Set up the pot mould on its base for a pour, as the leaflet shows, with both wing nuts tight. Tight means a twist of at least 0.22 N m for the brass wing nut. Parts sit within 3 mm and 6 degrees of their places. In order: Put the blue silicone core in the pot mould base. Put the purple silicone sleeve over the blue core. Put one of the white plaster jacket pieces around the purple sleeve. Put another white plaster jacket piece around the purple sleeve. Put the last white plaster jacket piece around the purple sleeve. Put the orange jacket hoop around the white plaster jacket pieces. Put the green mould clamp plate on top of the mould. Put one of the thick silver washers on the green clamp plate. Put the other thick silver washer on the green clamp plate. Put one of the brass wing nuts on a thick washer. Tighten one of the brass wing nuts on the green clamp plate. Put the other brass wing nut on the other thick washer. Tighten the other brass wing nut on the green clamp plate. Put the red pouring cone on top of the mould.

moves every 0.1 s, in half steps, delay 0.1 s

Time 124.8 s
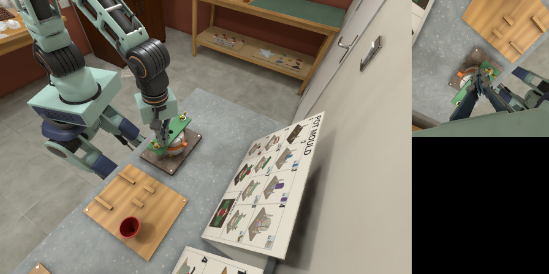C552 R474624344500600500409500459000e410506383

R453502460500494498500
R442500490498494499500
R441500521498494500500
R463500549500494502500
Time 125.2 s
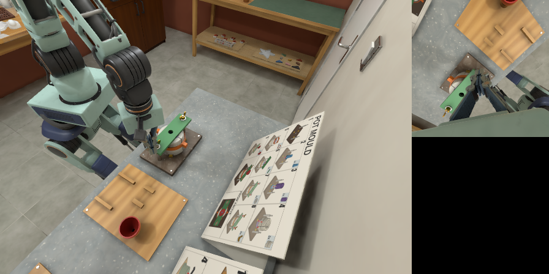C552 R464624339501600500411501455000e407505382

R484500558500494502500
R498500540
R500500515
hold
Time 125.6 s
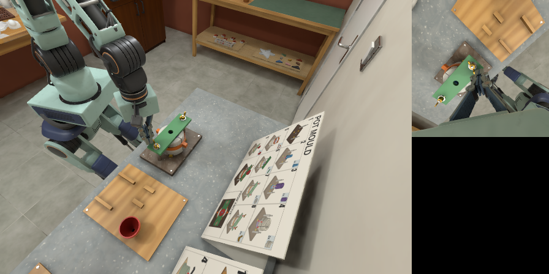C552 R461624348500600500412500452000e402503388

hold
R500488500
R504476499500500500517
R515476492
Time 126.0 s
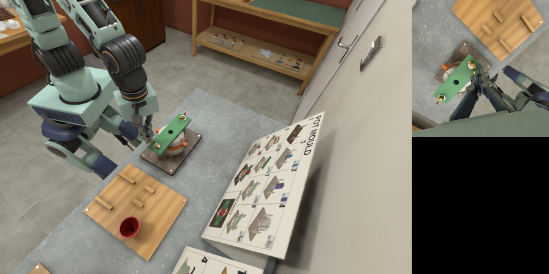C552 R461623348500600500412500452000e402502389

R526484487502500500532
R529494484
R525498485
R515500492
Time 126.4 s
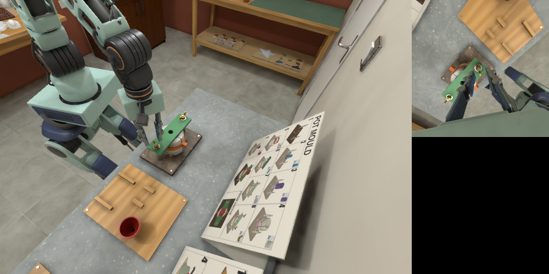C552 R466619345500600501412501452032e403503387

hold
R500500500
hold
R500502500500502500500
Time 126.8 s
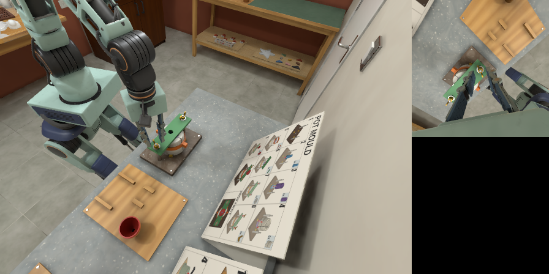C552 R467619344500600501412501452032e405504386

R500510500498506500500
R500520500498510500500
R500524502500514500500
R500522500500512500468
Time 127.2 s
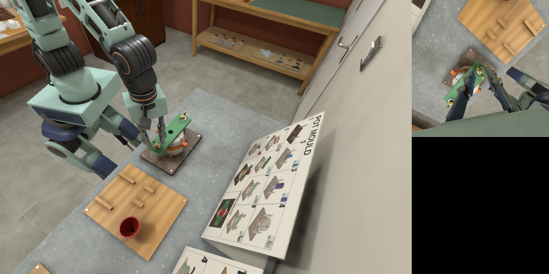C552 R467622344500600500410500456032e406504386

R500514500498508500500
hold
R500502502500500500500
hold
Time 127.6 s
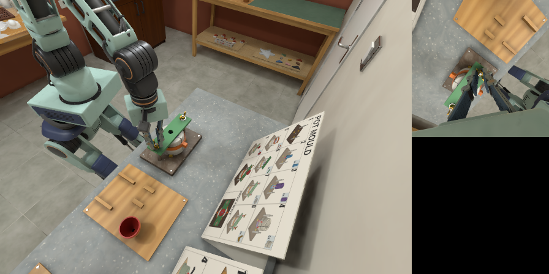C552 R467625344500600499408499462015e407504385

hold
R500502502500540500500
R500502502500580500500
R500502500500596500500
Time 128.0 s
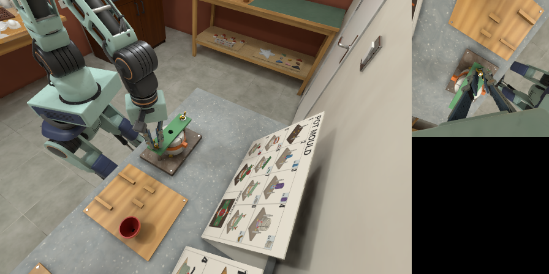C552 R467625344500600500402499481014e408504385

R500502500500596500500
R500502500500596498500
R500502500498594499500
R502500500498578500500
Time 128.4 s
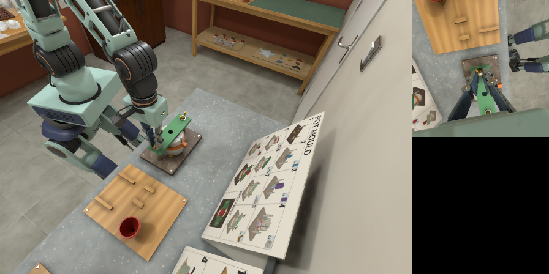C552 R467625344500600500409500542014e409504387

R502500500500556500500
R502500500500540500500
R502500500500532500500
R502500500500520500500
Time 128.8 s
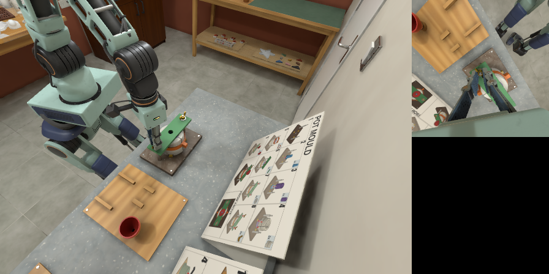C552 R467625345499600500439500579014e410505388

hold
hold
hold
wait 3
R500500500500502498518
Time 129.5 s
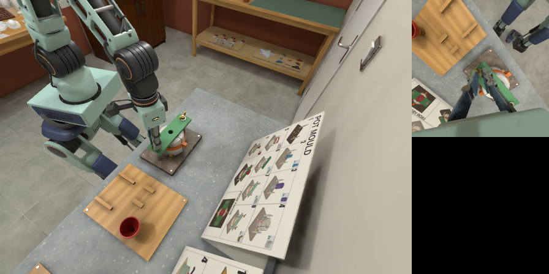C552 R467625345499600500443499582014e410505388

hold
hold
hold
hold
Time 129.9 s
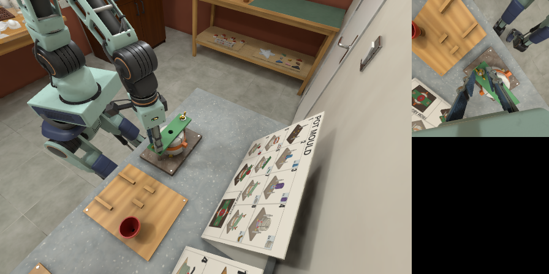C552 R467625345500600500444500583032e409504388

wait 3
R500482500
R500462494500498500504
R496458468500492500500
R490468435500486500516
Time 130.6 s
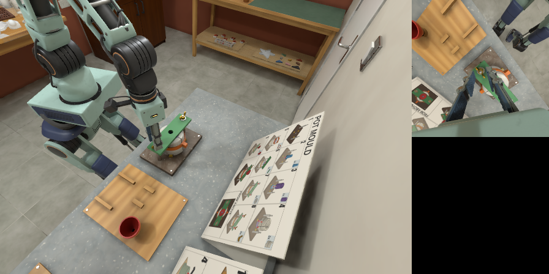C552 R467621344500600500443500582034e408504389

R484482405500480502500e512512458
R481492385500476502521
R479502377502476500500
R479510377500474500520
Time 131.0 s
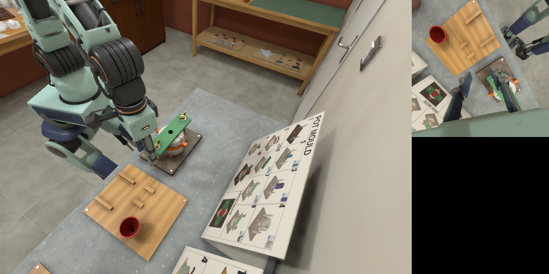C552 R464616325499600500432500574056e410506381

R479518377498474500500
R481530383498476500500
R483546391500478498500
R485558407500480498500
